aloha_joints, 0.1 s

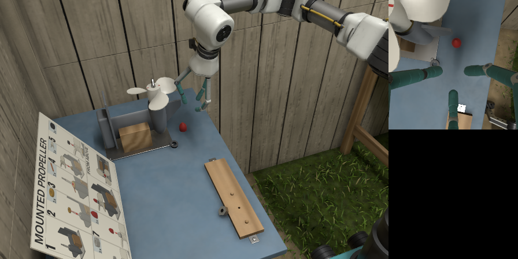R joints 119 83 -104 106 -102 96 42, 484 -494 943, 15 -26 -95, -91 34 -24, 37, tips 0 -25 200, 22 13 199, -21 13 200. Torso joints 276. Base. Camera 729 330 1583, -21 -72 -66, -95 32 -5
[2.085, 1.449, -1.809, 1.850, -1.784, 1.677, 0.738, 0.21, 0.000, -0.025, 0.200, 0.022, 0.013, 0.199, -0.021, 0.013, 0.200, 0.276, 0.000, 0.000, 0.000]

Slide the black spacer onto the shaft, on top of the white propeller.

[2.011, 1.430, -1.908, 1.866, -1.843, 1.526, 1.207, 0.22, 0.000, -0.025, 0.200, 0.021, 0.012, 0.199, -0.022, 0.013, 0.200, 0.277, 0.000, 0.000, 0.000]
